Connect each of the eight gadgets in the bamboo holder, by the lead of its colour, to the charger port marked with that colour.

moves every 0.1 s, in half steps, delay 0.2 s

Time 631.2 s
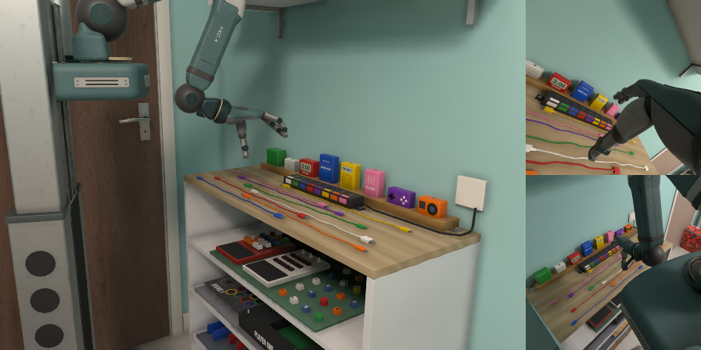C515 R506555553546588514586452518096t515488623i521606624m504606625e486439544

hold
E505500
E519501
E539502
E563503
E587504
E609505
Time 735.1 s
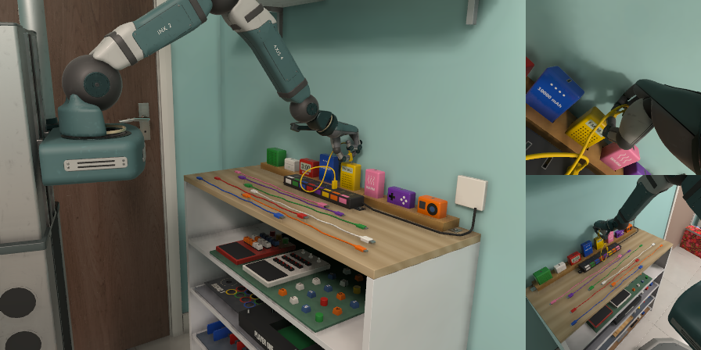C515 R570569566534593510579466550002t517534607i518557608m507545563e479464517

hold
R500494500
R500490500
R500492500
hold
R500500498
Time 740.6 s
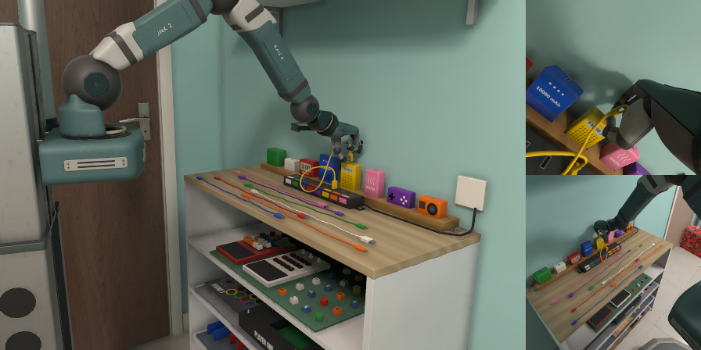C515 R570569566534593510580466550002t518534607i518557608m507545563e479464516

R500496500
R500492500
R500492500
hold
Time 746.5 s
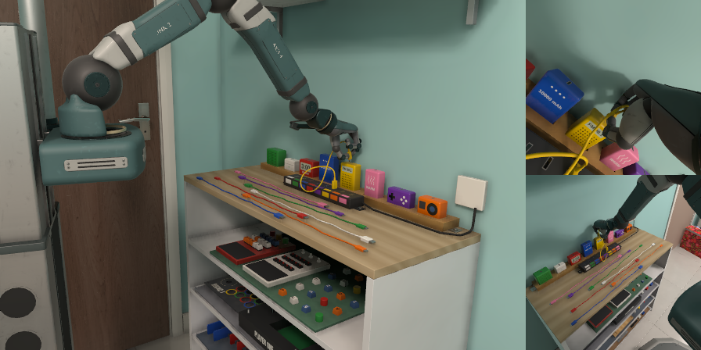C515 R569568566534594510579466550002t517535607i519557608m507545563e478462516

R511500484498502498500
R509500487
R503502496498500500500
R500504500
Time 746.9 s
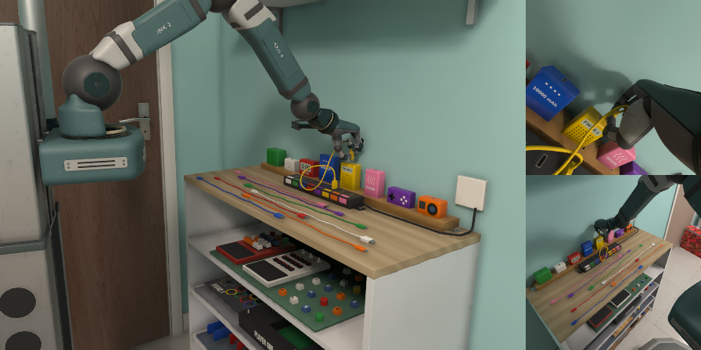C515 R571568564535593509580465550002t517534607i518557608m507545563e479463516

R500506500
hold
R500504500
hold
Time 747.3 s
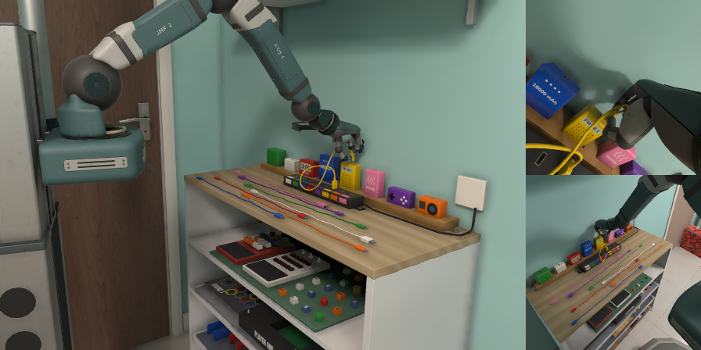C515 R571569564535593509579466550002t518534607i518557608m507545563e479463516

hold
hold
R500496500
R500492500
hold
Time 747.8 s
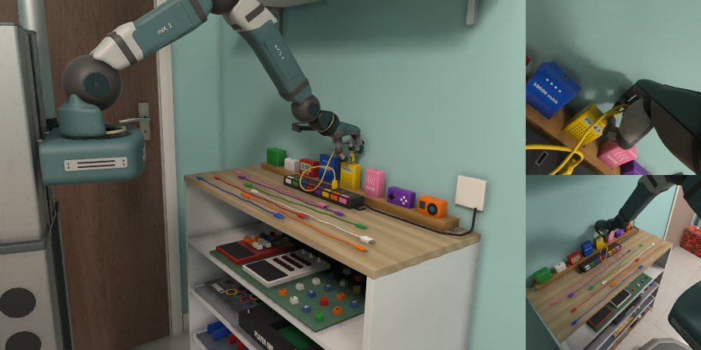C515 R571569564535593509579466550002t518534607i518557608m507545563e479463516

hold
R496500507500500502500
R493500515501500504500
R494500511
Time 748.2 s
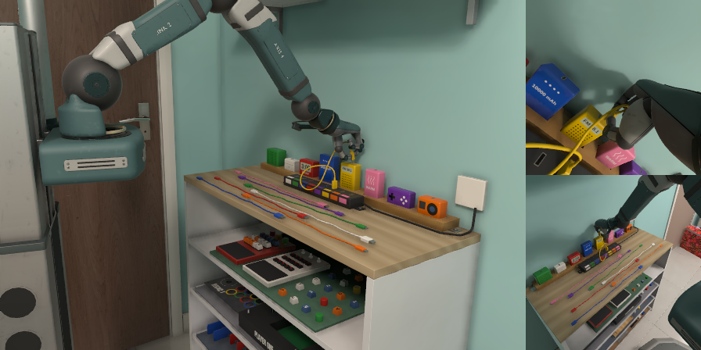C515 R570568565534594509580466550002t518534607i518557608m507545563e479463516

R497502504500500502500
R500506500
R500506500
R500504500
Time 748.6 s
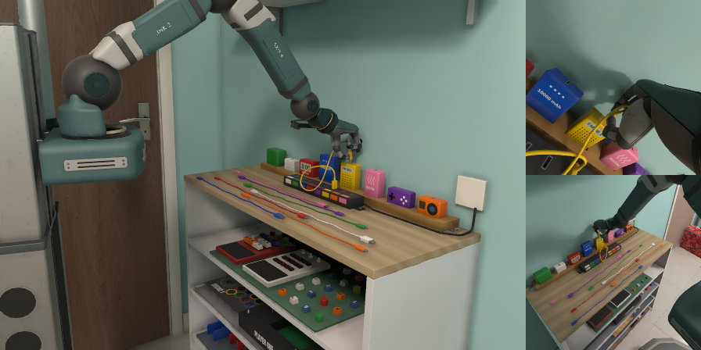C515 R569569566532594509580468550002t518534607i518557608m507545563e478463517

R500504500
hold
hold
Rt501507497i502493496
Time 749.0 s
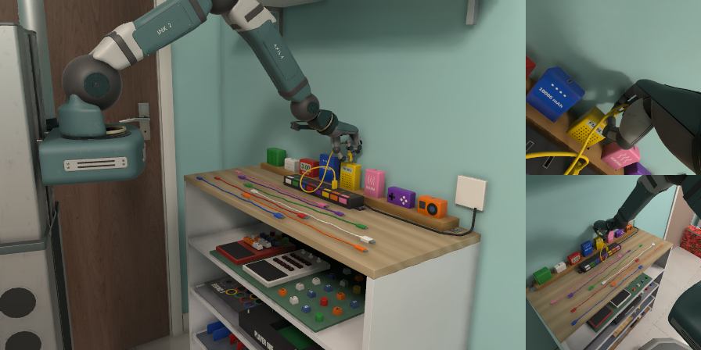C515 R569569566532594509580468550002t518534606i518557608m507545563e479463517

hold
Rt501508496
Rt501509496i501491495
Rt501511495i501490494
